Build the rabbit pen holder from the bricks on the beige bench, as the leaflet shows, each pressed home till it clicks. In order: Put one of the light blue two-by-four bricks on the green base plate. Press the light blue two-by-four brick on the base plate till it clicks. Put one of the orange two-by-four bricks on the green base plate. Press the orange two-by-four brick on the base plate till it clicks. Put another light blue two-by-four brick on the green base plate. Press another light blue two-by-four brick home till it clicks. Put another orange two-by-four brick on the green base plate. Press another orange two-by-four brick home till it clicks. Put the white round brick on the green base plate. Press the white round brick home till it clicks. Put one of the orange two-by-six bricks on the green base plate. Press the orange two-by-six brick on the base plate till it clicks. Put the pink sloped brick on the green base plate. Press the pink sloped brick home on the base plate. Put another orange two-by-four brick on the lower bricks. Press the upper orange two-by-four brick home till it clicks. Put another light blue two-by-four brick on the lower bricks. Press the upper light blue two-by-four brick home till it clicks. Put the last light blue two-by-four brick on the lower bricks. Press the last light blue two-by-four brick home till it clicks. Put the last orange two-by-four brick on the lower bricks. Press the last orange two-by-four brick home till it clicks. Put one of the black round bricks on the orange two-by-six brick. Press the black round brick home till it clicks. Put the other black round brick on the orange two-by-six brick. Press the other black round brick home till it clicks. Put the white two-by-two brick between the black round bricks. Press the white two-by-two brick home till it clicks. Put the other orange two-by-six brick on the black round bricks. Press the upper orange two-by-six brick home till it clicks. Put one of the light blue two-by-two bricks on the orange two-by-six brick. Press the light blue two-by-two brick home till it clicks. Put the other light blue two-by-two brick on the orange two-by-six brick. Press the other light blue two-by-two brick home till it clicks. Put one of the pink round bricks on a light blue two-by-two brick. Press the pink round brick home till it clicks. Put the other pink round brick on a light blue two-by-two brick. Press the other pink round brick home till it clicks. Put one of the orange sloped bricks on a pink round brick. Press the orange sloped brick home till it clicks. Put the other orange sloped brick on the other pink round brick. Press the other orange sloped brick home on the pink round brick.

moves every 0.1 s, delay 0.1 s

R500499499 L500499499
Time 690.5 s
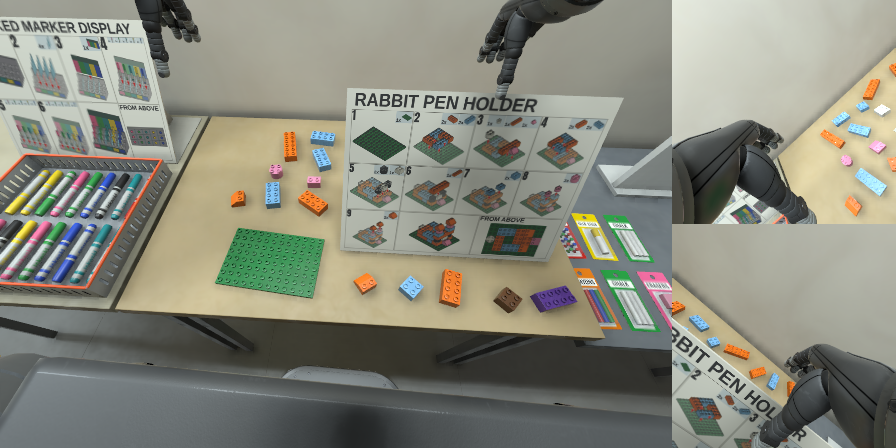C557 R554551349500600500509500600080t513490603i518589604m503590605r489590602l476588586e608524276 L444545351500600500491500400081t513510603i518411604m503410605r489410602l476412586e386523281 E505556

hold
Li501500500r500509501l500502501
Lm501500500r500536496l502520506
Li502500500m502500500r502553473l505545497
Lr502542457l506551473
Lr502518463l503530461
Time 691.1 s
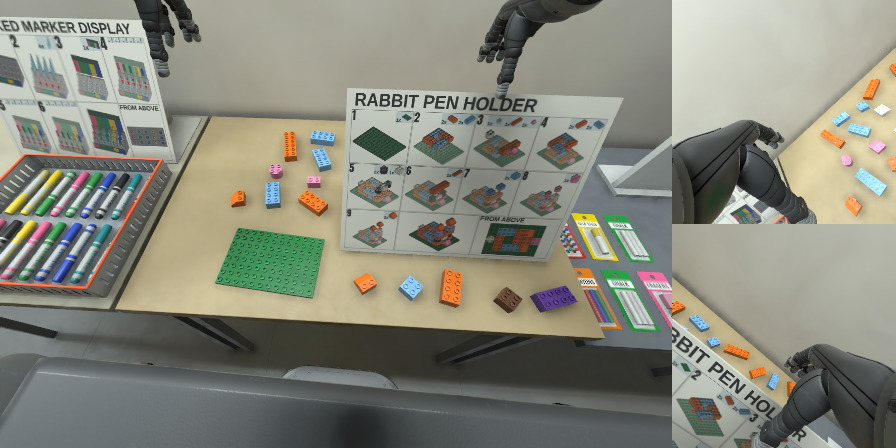C557 R554551349500600500509500600080t513490603i518589604m503590605r489590602l476588586e608523276 L444545351500600500491500400081t513510603i519411604m504410605r489449595l478437591e386523281 E505556

Ll502508470
Ll500500489
Li500501500r500500496l500500496
L506507502500503500500t500494501i500509501m500506500
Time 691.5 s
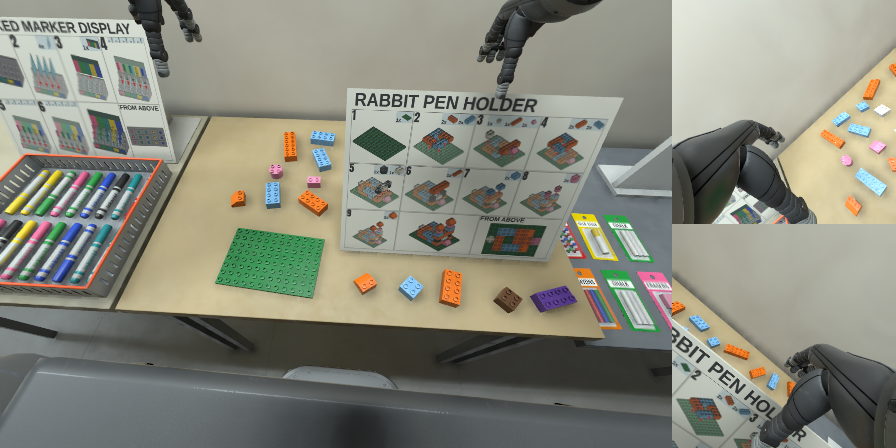C557 R554551349500600500509500600080t513490603i518589604m503590605r489590602l476588586e608523276 L444545351500600500491500400081t513511603i520411604m505410605r491467558l482467552e386523281 E505556

L514518508500508500500t500489501i500514501m500512500e505501508
L523530515500514500500t500488501i500513500m500512500e508504514
L530539520500519500500t500488500i500505500m500512500e511507519
L535544522501523500500t500495500i500504500m500505500
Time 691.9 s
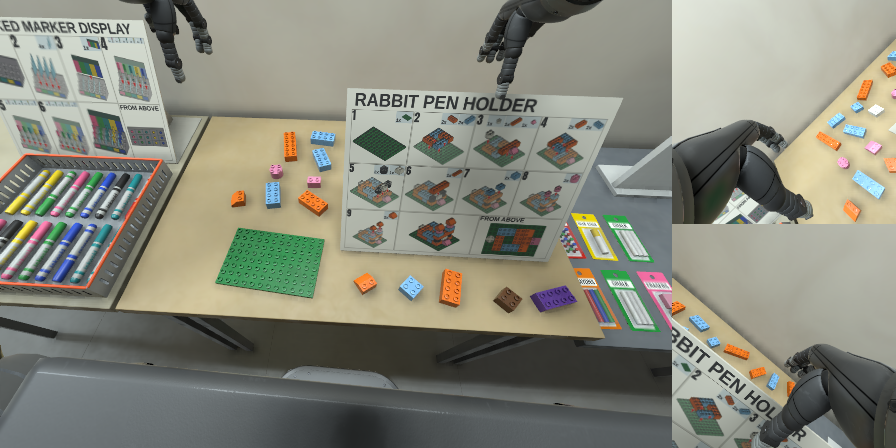C557 R554551349500600500509500600080t513490603i518589604m503590605r489590602l476588586e608524276 L447549354500600500484500401065t513500605i520425605m505421605r491467556l482467550e387524284 E505556

L537547523501526500500i500501500m500501500
L537548524501527499500t500489500i500508500m500505500r500499499l501500499
L537548524501528499500t500497500i500501500m500502500r500499500l501500500
L537548524501529499500t500488499i500506500m500507499r500500499l500500499
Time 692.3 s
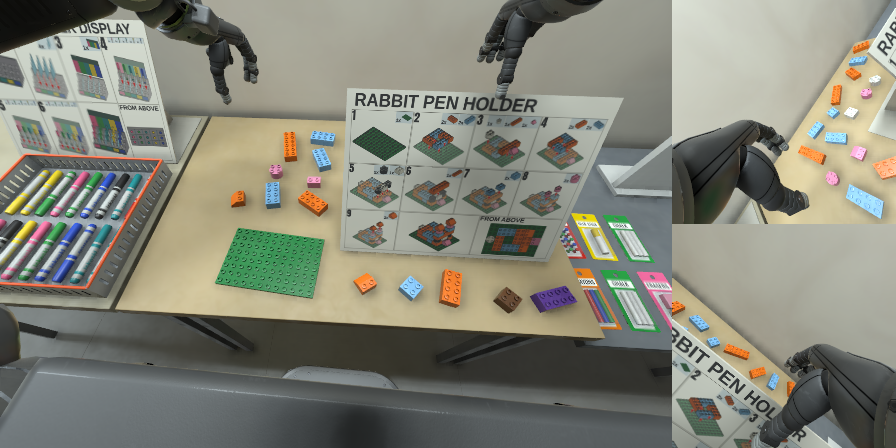C557 R554551349500600500509500600080t513490603i518589604m503590605r489590602l476588586e608523276 L459564361499600499458499409052t513493605i520429605m505427605r491466555l482467550e392528292 E505556

L537548524501529499500t500503500i500498500m500499500r500500501l500499500
L537548524501529499500l500499500e533525532
L537549524501529499500l500500501
L537549524501528499500t500503500m500499500
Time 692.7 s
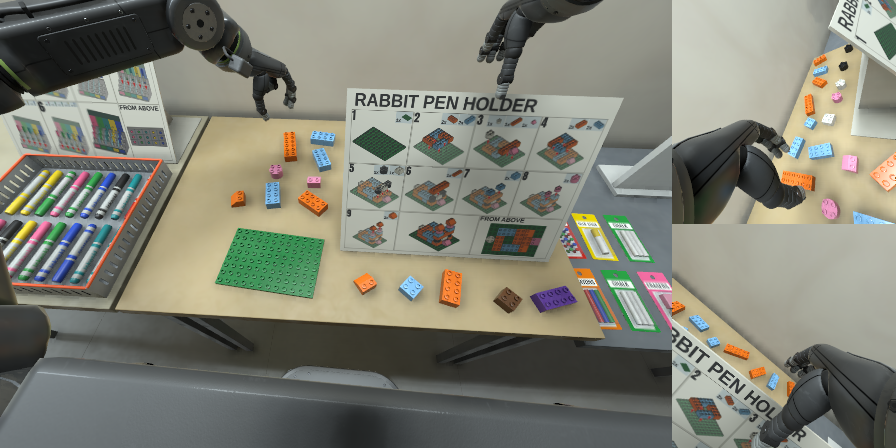C557 R554551349500600500509500600080t513490603i518589604m503590605r489590602l476588586e608523276 L471580369499600499431499428047t513490605i520430605m505429605r492466556l482467550e401535302 E505556

L536550524501527499500
L534550522501525499500
L530549519501523499500
L522544513501518500500
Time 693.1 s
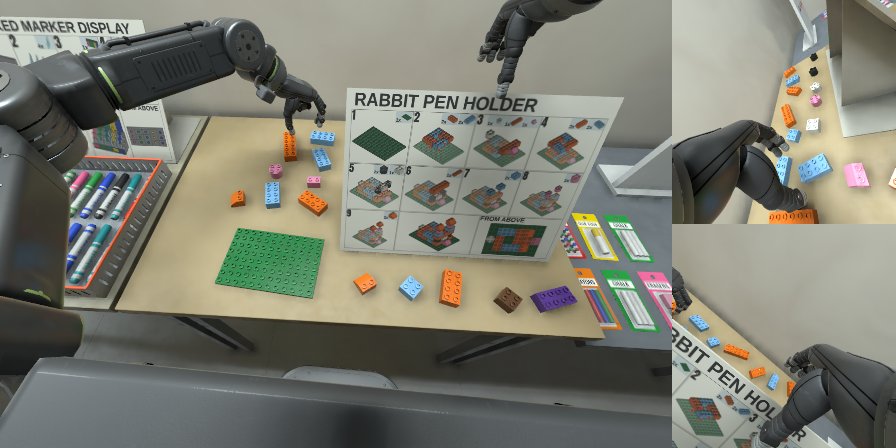C557 R554551349500600500509500600080t513490603i518589604m503590605r489590602l476588586e608523276 L483596378500600499412499453051t513492605i520429605m505428605r492466556l482467551e414546311 E505556

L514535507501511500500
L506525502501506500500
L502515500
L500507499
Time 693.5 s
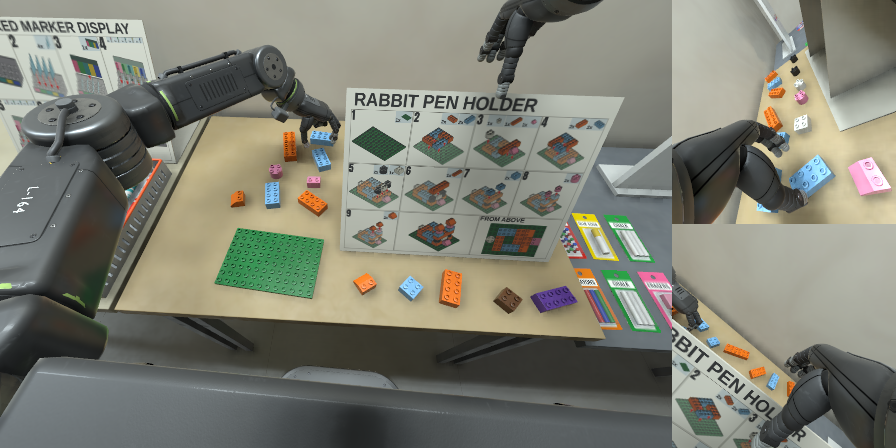C557 R554551349500600500509500600080t513490603i518589604m503590605r489590602l476588586e608523276 L488609381499600499406499467051t513492605i520429605m505428605r492466556l482467551e425556315 E505556

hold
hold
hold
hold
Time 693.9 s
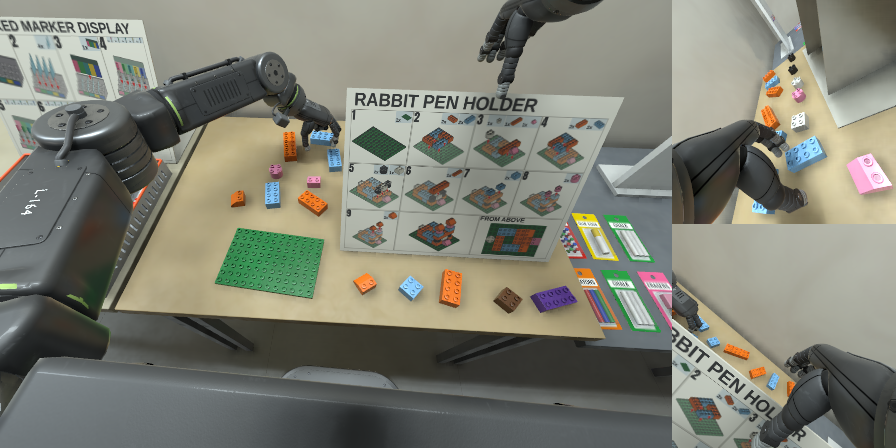C557 R554551349500600500509500600080t513490603i518589604m503590605r489590602l476588586e608523276 L488611381500600500405500468051t513492605i520429605m505428605r492466556l482467551e425557315 E505556

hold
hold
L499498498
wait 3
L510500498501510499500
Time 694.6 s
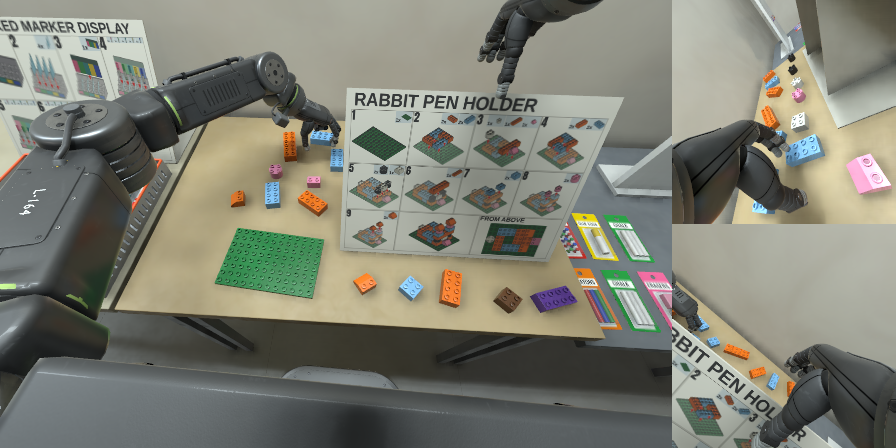C557 R554551349500600500509500600080t513490603i518589604m503590605r489590602l476588586e608523276 L488611381500600500405500468051t513492605i520429605m505428605r492466556l482467551e425557315 E505556

L520500498501520500500t500492500i500504500m500504500r500500499l501500499
L528501497500527500500t500498500i500502500m500502500
L530503497500528500500t500492499i500504500m500504499
L522511496500521499500t502476495i499513498m500512497r500500498l500500498
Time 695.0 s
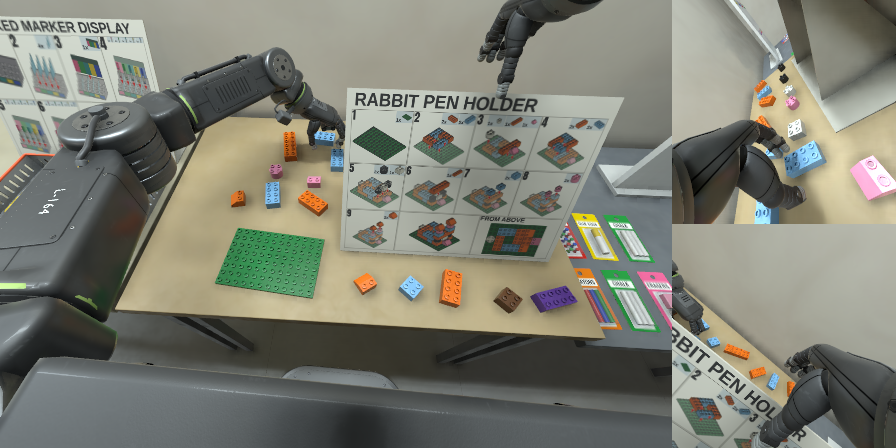C557 R554551349500600500509500600080t513490603i518589604m503590605r489590602l476588586e608523276 L493611381500600500401500485044t513488605i520432605m505431605r492466555l482467550e433559316 E505556

L512519496t500498500i500504500m500504500r500500501l500500501
L504524497t499500501i500504500m500506501r500500501l500500501
L500523498t499503502i501503501
L499517498m500504500
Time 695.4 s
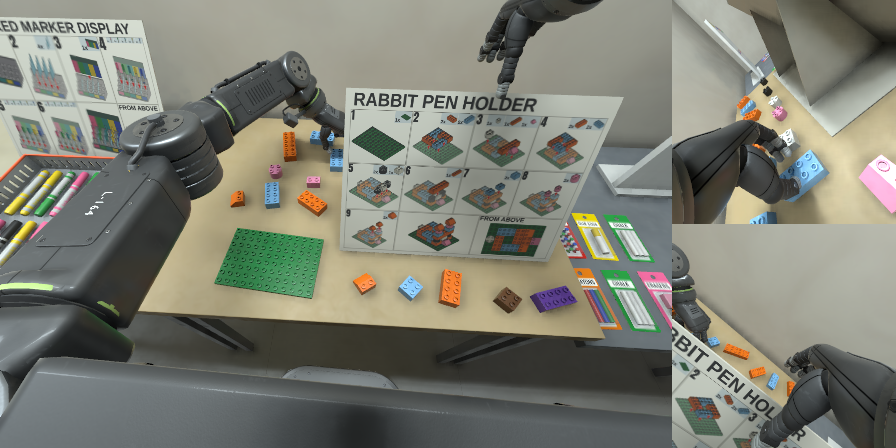C557 R554551349500600500509500600080t513490603i518589604m503590605r489590602l476588586e608523276 L499616381501600500400501503029t513480604i520439605m505438605r492466555l482467550e446562317 E505556

L500511498t500498500i500501500m500501500
L500509498t501492498i499503499m500503499r500500499l500500499
Lr500500498l500500498
L500505499500500500500t502489498
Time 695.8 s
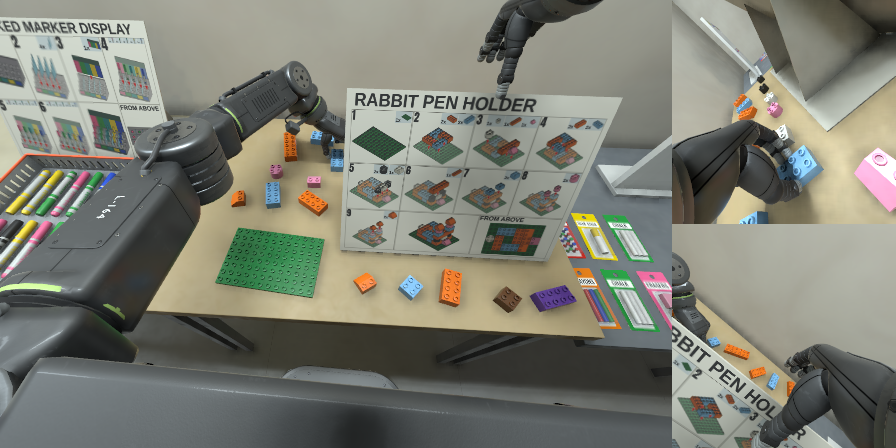C556 R554551349500600500509500600080t513490603i518589604m503590605r489590602l476588586e608524276 L499620381500600500400500503028t512482605i520441605m505441605r492466555l482467550e449564317 E505556

Lt501488497r500500498
L499501498t501487497i500504499m500504499l500500499
Lt501486497i500505499r500499499
Lt501485497m500505499r500499499
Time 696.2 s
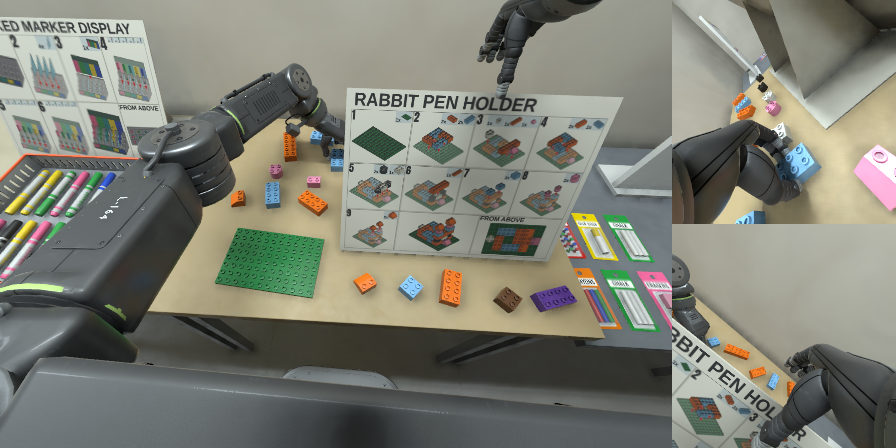C557 R554551349500600500509500600080t513490603i518589604m503590605r489590602l476588586e608523276 L499621381500600500400500503027t513481604i520441605m506441605r492466553l482467548e449565317 E505556

hold
L499493496t501483496i499507499m499506499r500500499l501499499
L497480491t501482495m499507498e475487503
L492470480500501500500t501482495i499509498m499508497
R499499498 L484470462500502500500t501481495m500510497r500500499
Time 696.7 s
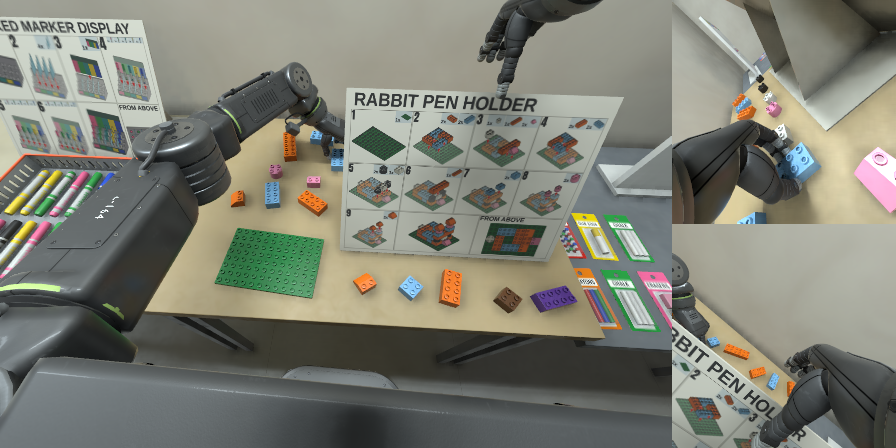C557 R554551349500600500509500600080t513490603i518589604m503590605r489590602l476588586e608523276 L499619380500600500400500503027t513480604i520440606m505440605r492466552l482466547e446564317 E505556

L478478446500503500500t502480494i499511497l500500499
L474486436
L473491433499503499500t502478493i499511497m499511496e432491477
L473493433498503499500t502476492i499512497r500499499l500500499e441492475
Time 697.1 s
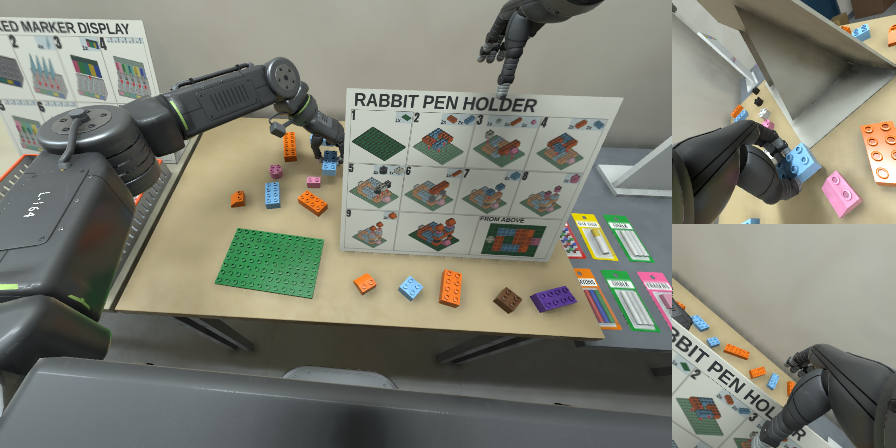C557 R554551349500600500509500600080t513490603i518589604m503590605r489590602l476588586e608524276 L493611367500600502400499505026t513480604i520441605m506440605r492466551l482466546e422558314 E505556

L474494433498504500500m499512496e446492472
L474494433498504500500t503474491i498513496m500512495r500499499e452494471
L474495433498504500500t503473490m500513495r500500499e455493469
L474496433498503500500t503472490i498514496l500499499
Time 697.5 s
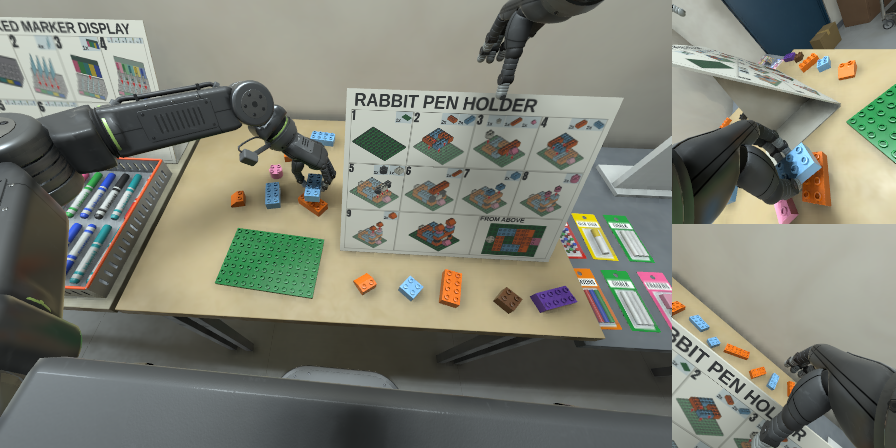C557 R554551349500600500509500600080t513490603i518589604m503590605r489590602l476588586e608524276 L485609345500600502400500509026t512479604i520441605m505441605r492465550l482466545e403555305 E505556

L474496433498503500500t503471489m499514495r500500499
L474496434499503500500t504470488i498515495r500499499
L474499436499503500500r499499498l500500499
L476505438499503500500t503471489i499515496
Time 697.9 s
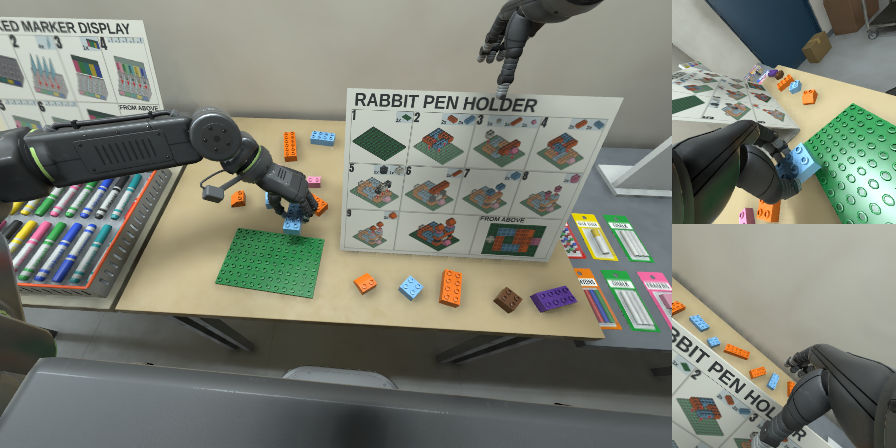C557 R554551349500600500509500600080t513490603i518589604m503590605r489590602l476588586e608524276 L476608324500600501401500512026t512479604i519441605m505441605r492464549l482465544e389554293 E505556

L480511449t503472489l500500499
L488517467499502500500i499514496
L494517483t502474490m500513495
L498514493t502475491i498513496m500512495
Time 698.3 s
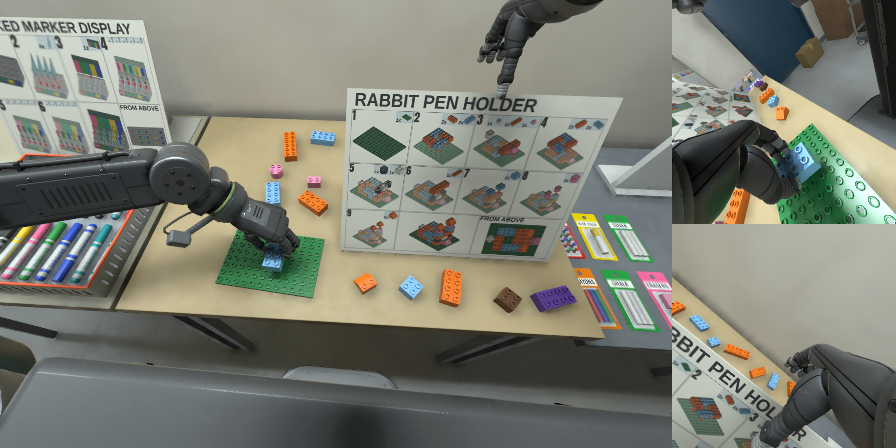C557 R554551349500600500509500600080t513490603i518589604m503590605r489590602l476588586e608524276 L470611308500600501401500515026t513479604i520441605m505441605r491464547l481465543e381555282 E505556

L499508497t502476492m500512496
Lt502477492i499512497
Lt502476492
hold
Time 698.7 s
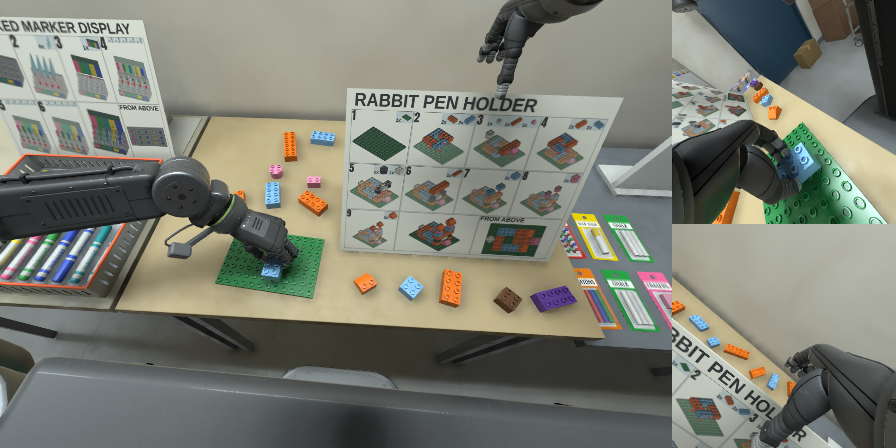C557 R554551349500600500509500600080t513490603i518589604m503590605r489590602l476588586e608524276 L469615306500600500401500516026t513479604i519441605m505441605r491464547l481465543e380556281 E505556

hold
hold
hold
L501500499
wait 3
L500504500e502498503
L501507500501500500500
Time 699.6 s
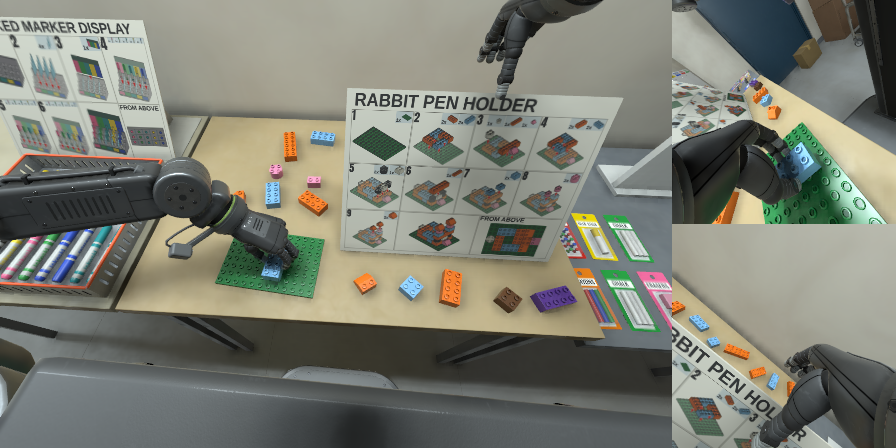C557 R554551349500600500509500600080t513490603i518589604m503590605r489590602l476588586e608524276 L469615306500600500401500516026t513479604i520441605m505441605r491464547l481465543e380556282 E505556

L501508500
L500506499
L500505499
L500504499
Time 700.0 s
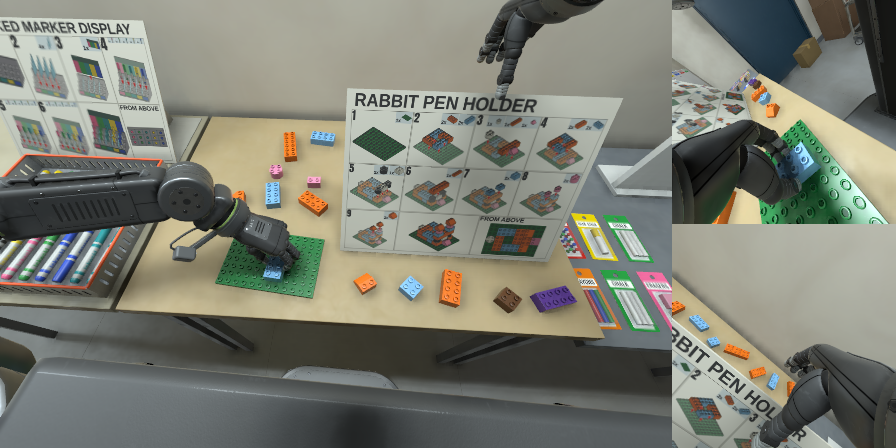C557 R554551349500600500509500600080t513490603i518589604m503590605r489590602l476588586e608524276 L469617306500600501401500516026t513479604i520441605m505441605r491464547l481465543e381556282 E505556

L500503499
L500502499
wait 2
L500500499t501488497i499506499m500506498
L500499499t500501500i500501500m500501500
Li500499500m500499500
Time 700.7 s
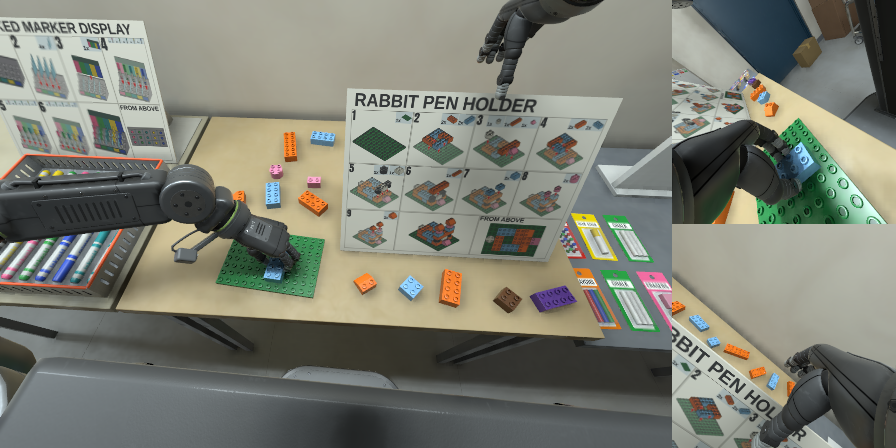C557 R554551349500600500509500600080t513490603i518589604m503590605r489590602l476588586e608524276 L469618306500600501401500516027t512480604i520440605m505440605r491464547l481465543e381557282 E505556

L500499500t500501500i500498500m500498500
L500497500t500501500i500498500m500498500
L500495499t500502500i500497500m500497500
L500489499t500505500i500496500m500496500r500500501l500500501
L499484499t500504500i500498500m500498500r501503503l501502503
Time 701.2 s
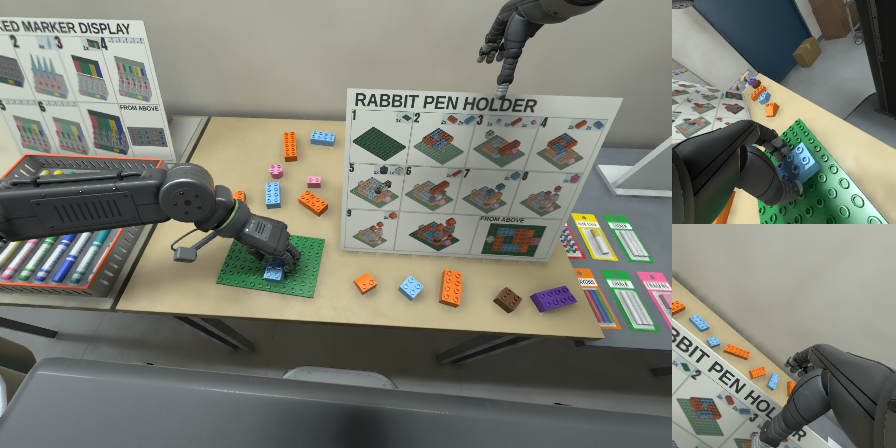C557 R554551349500600500509500600080t513490603i518589604m503590605r489590602l476588586e608524276 L469618306500600501401500516032t512482604i520437605m505437605r491464547l481465543e381556282 E505556

L491483500500500503500t500507500i500493500m500494500r500502505l501502504
L483487502500500506500t500507500m500494500r500501503l500501502
L480493502500500508500r500500502l500500501
L481498502500500507500r500500502l500500501
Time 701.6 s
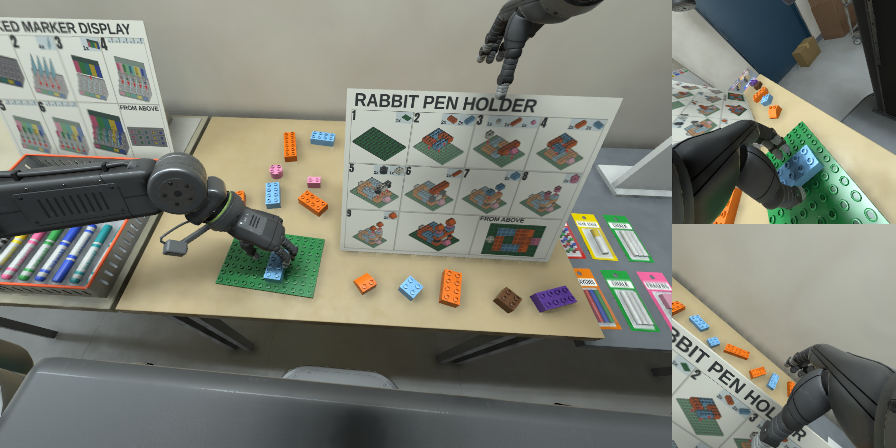C557 R554551349500600500509500600080t513490603i518589604m503590605r489590602l476588586e608524276 L467613306498600501401497516046t512490605i520431605m506431605r491466552l482467547e380554281 E505556

L488502501500500505500
L494505500r500500502l501500501
L498507499r500500502l501500501
L500509499l500500501
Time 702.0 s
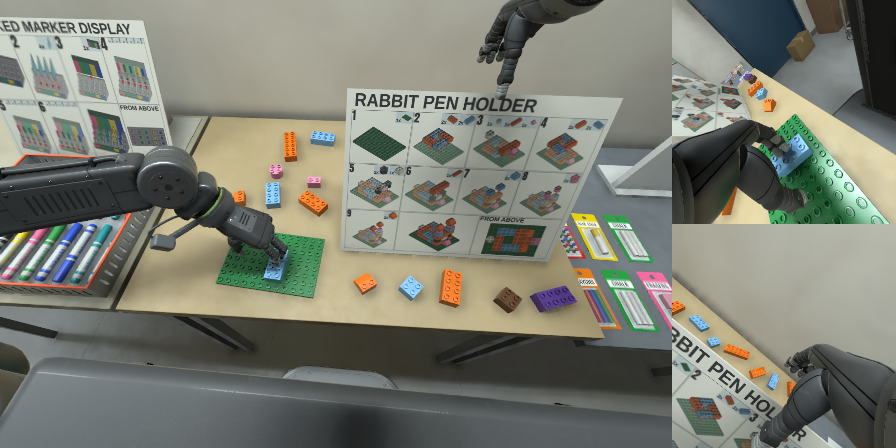C557 R554551349500600500509500600080t513490603i518589604m503590605r489590602l476588586e608524276 L462613307491600501402491516050t512492604i520429605m506429605r492466554l482467548e379554279 E505556

L500511499l500500501
L500514499r500500501l500500502
L499516499m500498501
L499517499
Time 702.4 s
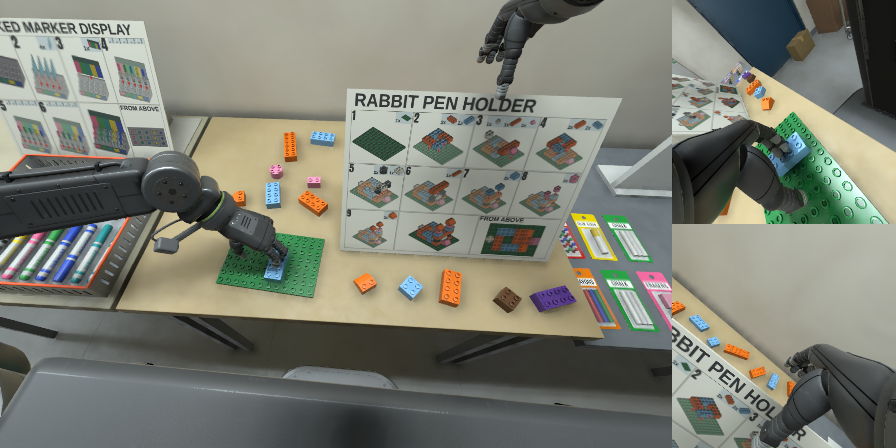C556 R554551349500600500509500600080t513490603i518589604m503590605r489590602l476588586e608524276 L462615308492600502402492516050t512492604i520430605m505430604r492466555l482467549e379555280 E505556

L498515500i500496500
L498515500m500495502
Li501494501m500494503
Li501493501m500493503
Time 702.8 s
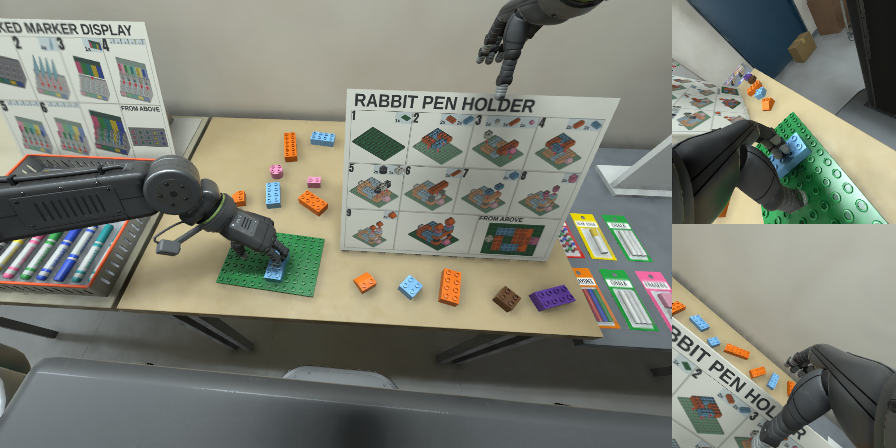C556 R554551350500600500509500600080t513490603i518589604m503590605r489590602l476588586e608524277 L462616308494600502401494516047t512493604i519433604m505433603r492466556l482467550e379555280 E505556

Li501492501m500492504
Li501491501m500491504
L497511500i501490501m499490504
L497507500i501490501m499489504
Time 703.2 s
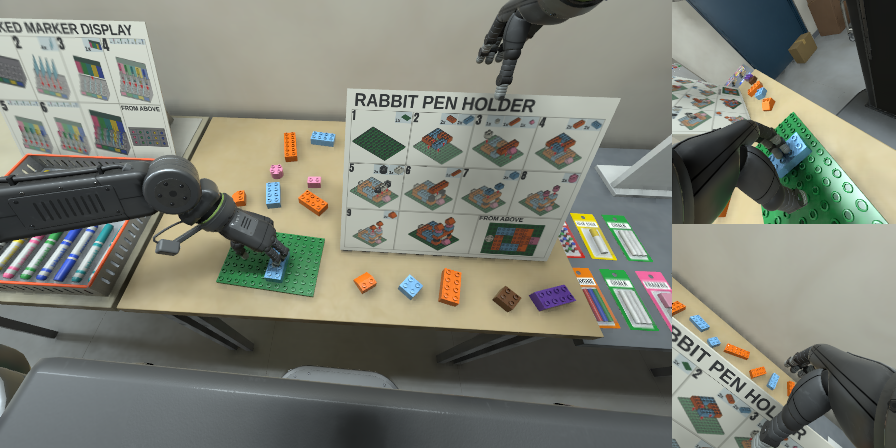C556 R554551350500600500509500600080t513490603i518589604m503590605r489590602l476588586e608524277 L462616308495600502401495516047t512492604i520433605m506432603r492466556l482467550e379555280 E505556

L497503500i501489501m499489504
L498500500i501490500
L499497499m499491503
L500495499
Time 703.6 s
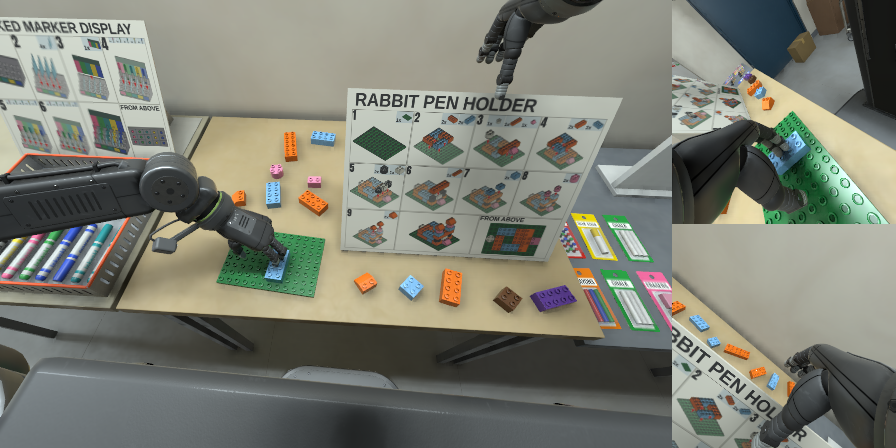C556 R554551349500600500509500600080t513490603i518589604m503590605r489590602l476588586e608524277 L461615308493600501401493516053t512492604i520426606m506427606r492466556l482467550e379555279 E505556

L500491499
L501486499i500499500m499497500
L501475499i499505500m500502499
L500463499500500500500i499507500m501506498e498485499
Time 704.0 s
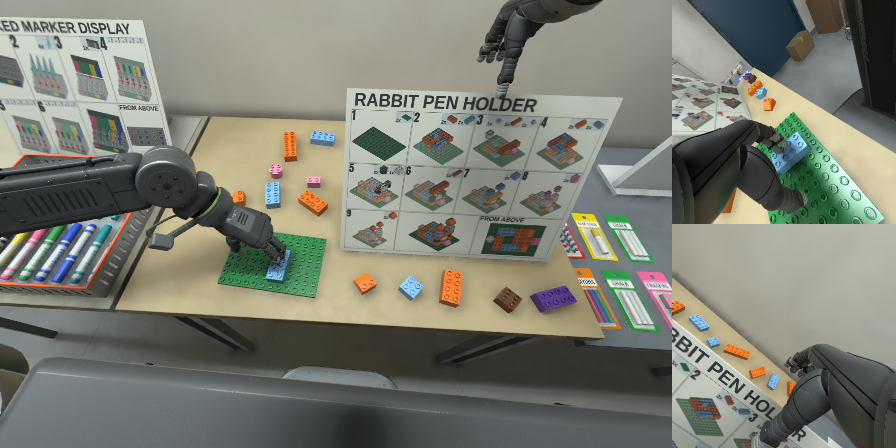C557 R554551349500600500509500600080t513490603i518589604m503590605r489590602l476588586e608524276 L461612307491600501402491516058t512493604i521422605m504421608r492466556l482467550e378554278 E505556

L500450499499500498500m501506498
L500440499499500497500m500504498
L500433499499500496500i500501500m500502499
L500430499499500496500
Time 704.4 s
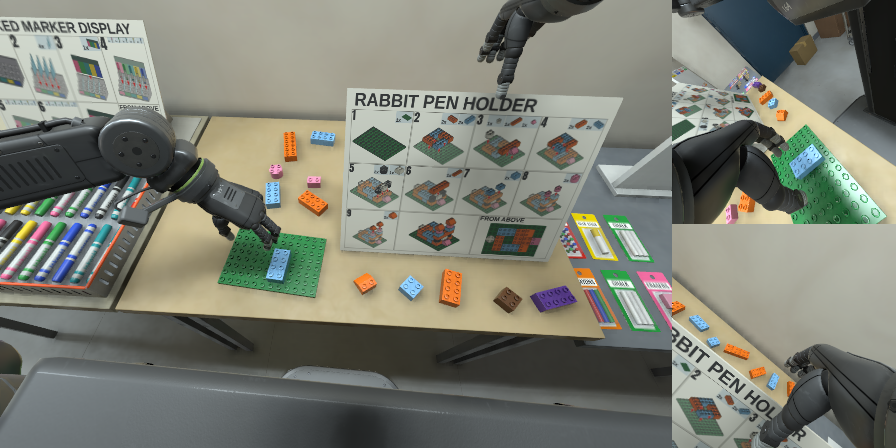C557 R554551349500600500509500600080t513490603i518589604m503590605r489590602l476588586e608524276 L461596308493600501401493516052t512493604i520428605m505428605r492466556l482467550e377549277 E505556

L500430499499500496500
L500431499499500496500
L500440499499501497500
L500453499499501497500e504485504
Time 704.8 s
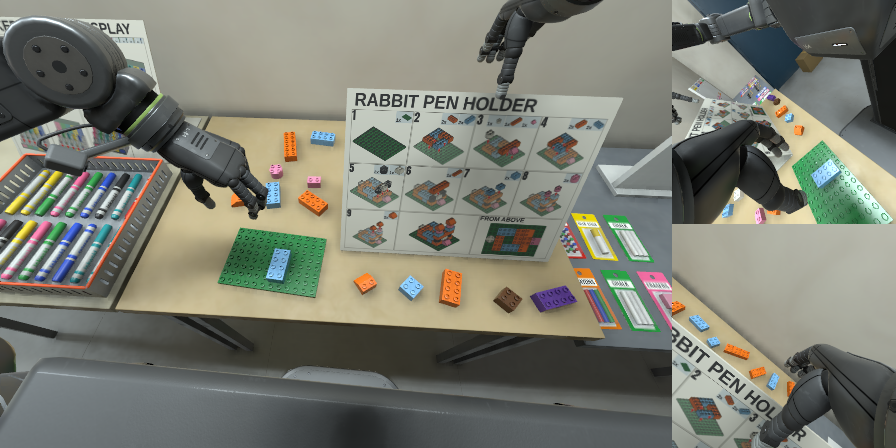C557 R554551349500600500509500600080t513490603i518589604m503590605r489590602l476588586e608524276 L461573308498600501401498515051t512493604i520429605m505429605r492466556l482467550e377544276 E505556

L500469499
L500483499
hold
hold
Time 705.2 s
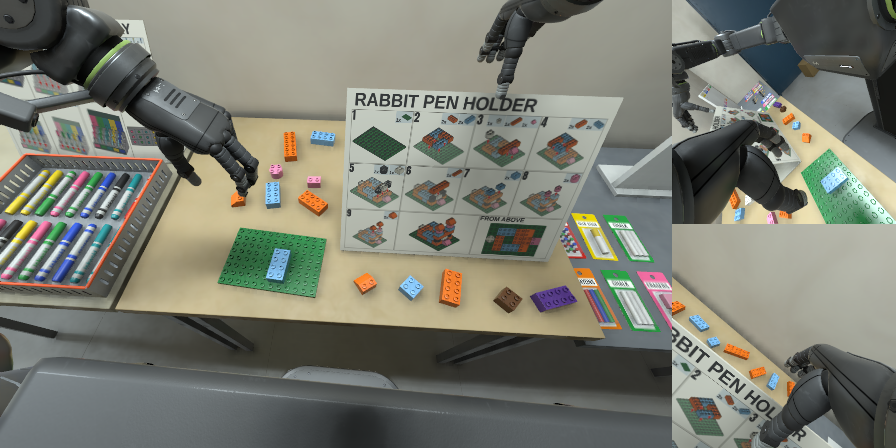C557 R554551349500600500509500600080t513490603i518589604m503590605r489590602l476588586e608524276 L461563308500600500401500516051t512493604i520429605m505429605r492466556l482467550e378540277 E505556

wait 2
R500498499 L500498499
R500492499e500493501 L500492499e501493501
R500484499e500484501 L500484499e500484501
R500475499e500475501 L500475499e500475501
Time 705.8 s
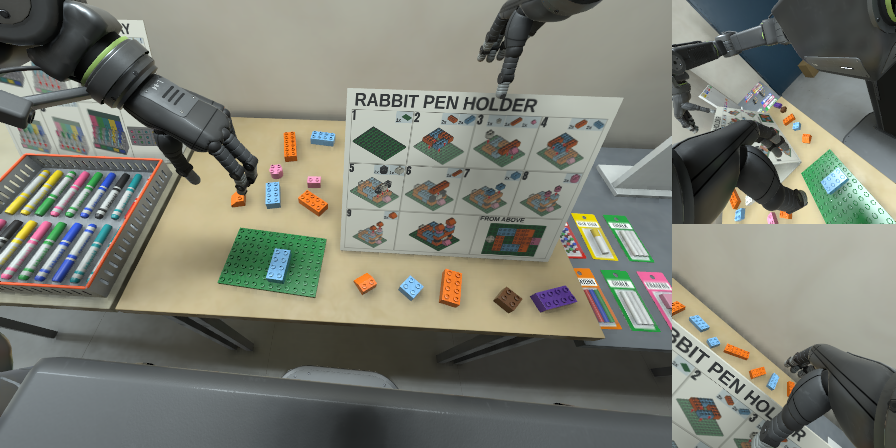C557 R554551349500600500509500600080t513490603i518589604m503590605r489590602l476588586e608523276 L461562308500600500401500516051t512493604i520429605m505429605r492466556l482467550e378539277 E505556

R500468498e499470500 L500468498e501470501
R500466498e498470501 L500466498e501470502
R500467499e499471501 L500467499e501470502
R500469499e499471501 L501469499e501471502
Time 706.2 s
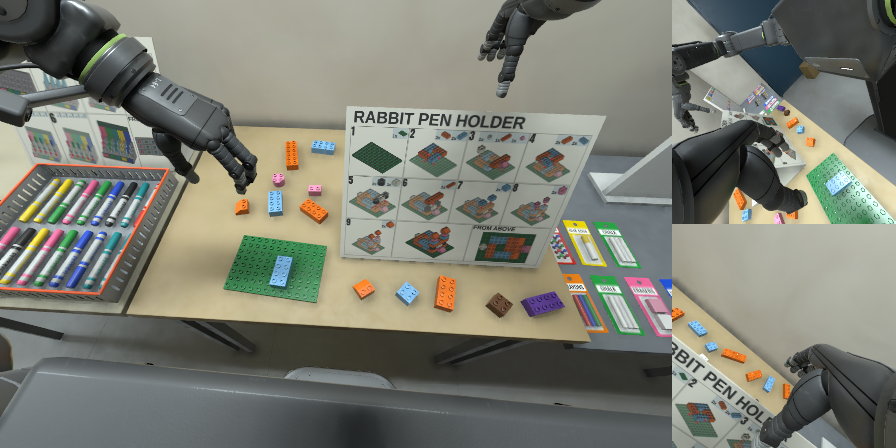C557 R554550349500600500509500600080t513490603i518589604m503590605r489590602l476588586e608523276 L461562307500600500401500516051t512493604i520429605m505429605r492466556l482467550e378539277 E505556

R501470499e499471501 L501470499e501471501
R501471499e500472500 L501472499e501472501
R501473499e500473501 L500473499e500473501
R500477499e501474501 L500477499e500473500
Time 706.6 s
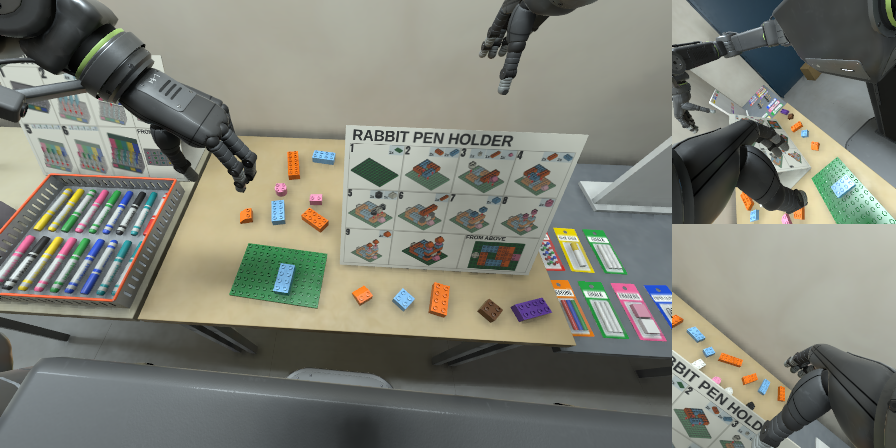C557 R554549349500600500509500600080t513490603i518589604m503590605r489590602l476588586e608523276 L461561307500600500401500516051t512493604i520429605m505429605r492466556l482467550e379539277 E505556

R500484499e501481501 L500484499e500480499
R500492499
hold
hold
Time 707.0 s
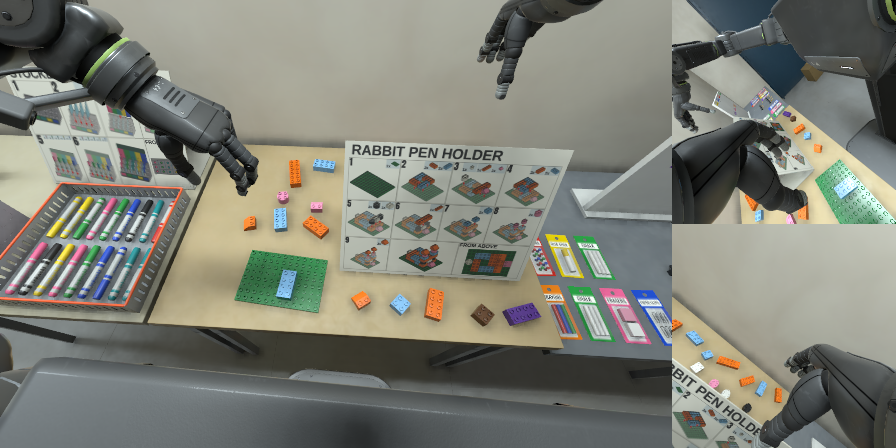C557 R554551349500600500509500600080t513490603i518589604m503590605r489590602l476588586e608524276 L461563308500600500401500516051t512493604i520429605m505429605r492466556l482467550e378540277 E505556

hold
B503500496
R500499498 B510501487
B520503473
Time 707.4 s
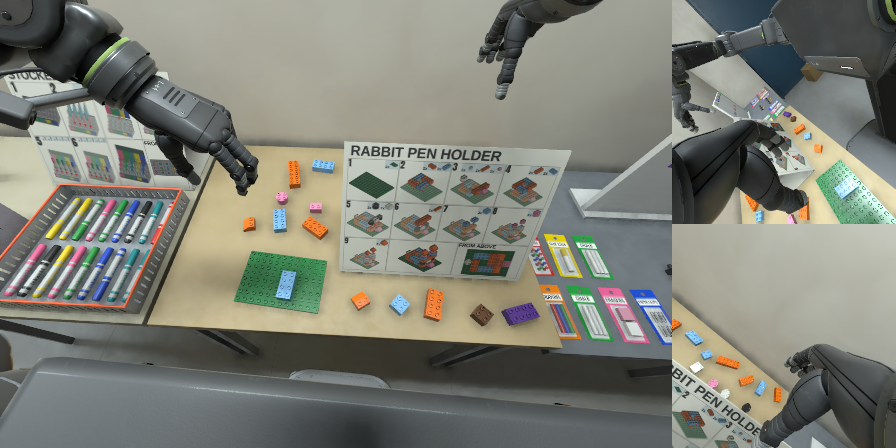C556 R554551349500600500509500600080t513490603i518589604m503590605r489590602l476588586e608524277 L461563308500600500401500516051t512493604i520429605m505429605r492466556l482467550e378540277 E505556

B531504460
B539504450
B546504442
B550505435
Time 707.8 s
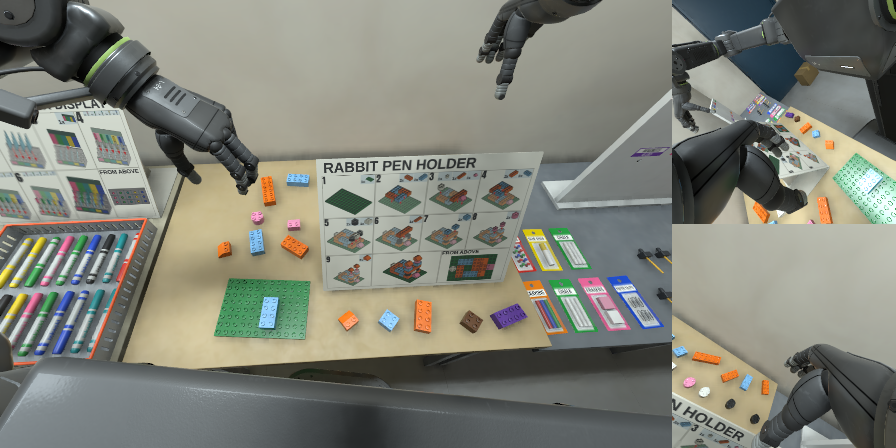C556 R554551350500600500509500600080t513490603i518589604m503590605r489590602l476588586e607524277 L461563308500600500401500516051t512493604i520429605m505429605r492466556l482467550e378540273 E505556

B553505431
B553504431
B551504434
B547504439
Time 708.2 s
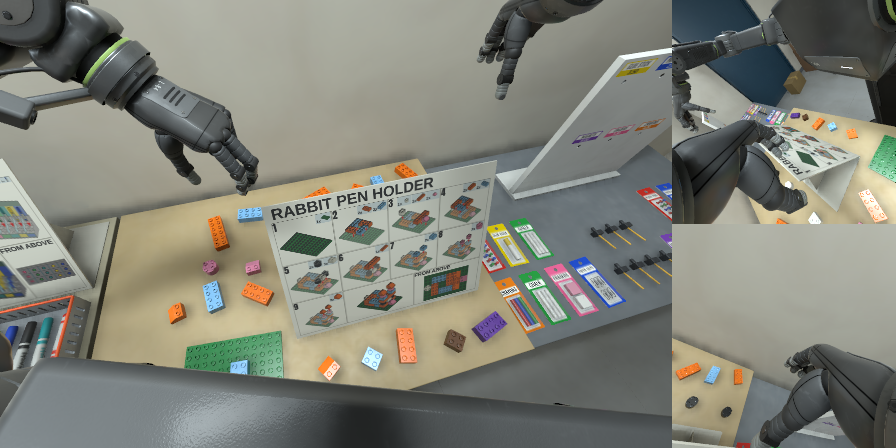C557 R554551349500600500509500600080t513490603i518589604m503590605r489590602l476588586e607524276 L461563308500600500401500516051t512493604i520429605m505429605r492466556l482467550e378539271 E505556

B541504446
B534504456
B524503468
B514502482
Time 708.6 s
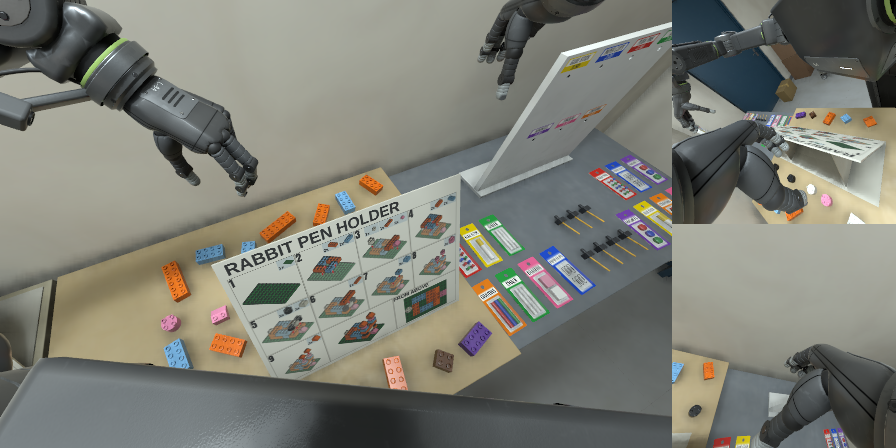C557 R554551348500600500509500600080t513490603i518589604m503590605r489590602l476588586e607523275 L461563307500600499401500516051t512493604i520429605m505429605r492466556l482467550e377539273 E505556

hold
hold
hold
hold
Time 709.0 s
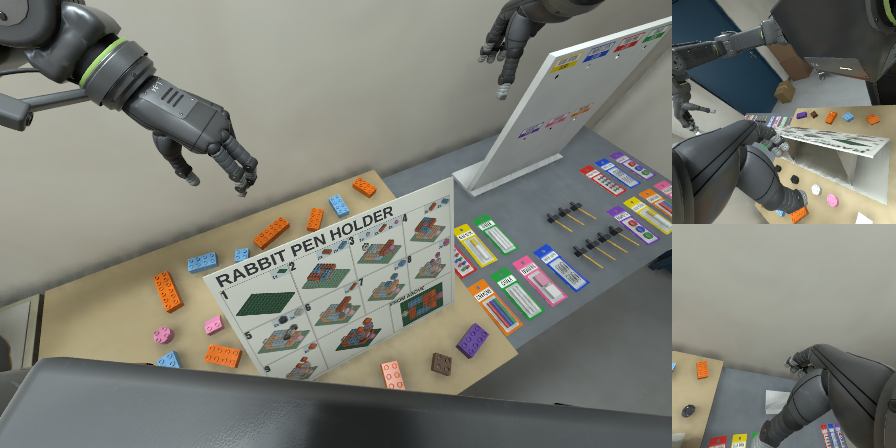C557 R554551349500600500509500600080t513490603i518589604m503590605r489590602l476588586e608524276 L461562307500600500401500516051t512493604i520429605m505429605r492466556l482467550e378539277 E505556

hold
hold
hold
hold
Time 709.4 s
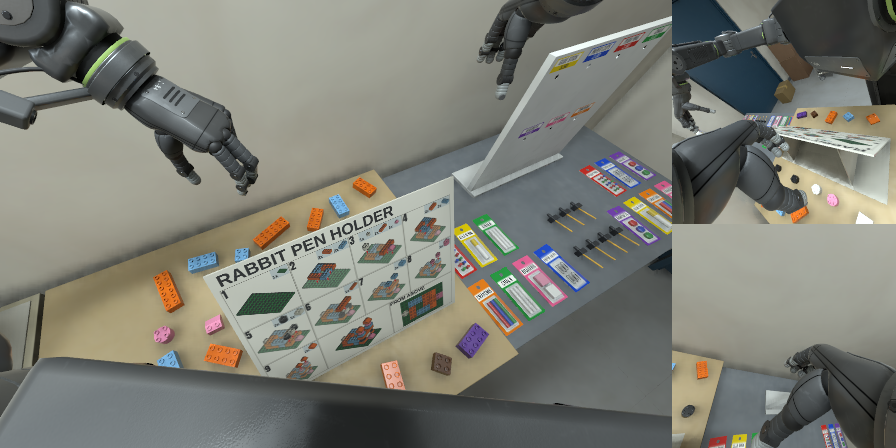C557 R554551349500600500509500600080t513490603i518589604m503590605r489590602l476588586e608524276 L461563308500600499401500516051t512493604i520429605m505429605r492466556l482467550e378539277 E505556

hold
hold
hold
E497497
